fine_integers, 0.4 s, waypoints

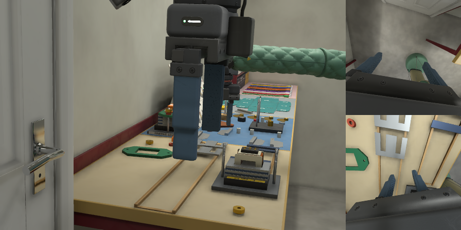R 741 -496 130, -1 1 -100, -93 -36 1, 46. L 605 469 321, 0 0 -100, 0 -100 0, 110. Base. Camera 518 893 422, 26 -95 -19, -96 -27 4
74084,-49577,13010,25877,-17760,-222,4615,60544,46869,32088,-31415,-4,21,11000,0,0,0

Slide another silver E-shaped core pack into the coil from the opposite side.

79199,-54526,8270,22219,-22178,-15,4615,60570,46887,32090,-31419,-5,10,11000,-11,49,0
